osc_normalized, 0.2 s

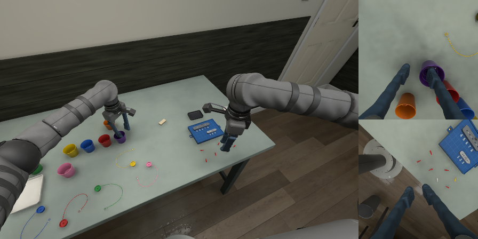R 399 -246 164, 0 0 -100, 93 -37 0, 20. L 645 182 42, 0 -1 -100, -81 59 0, 40. Camera 99 -14 648, 68 -12 -72, -17 -98 0

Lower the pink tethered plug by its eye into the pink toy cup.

[0.000, 0.000, 0.000, 0.000, 0.000, 0.000, 0.68, 0.001, 0.001, 0.101, 0.000, 0.000, 0.000, 0.36]
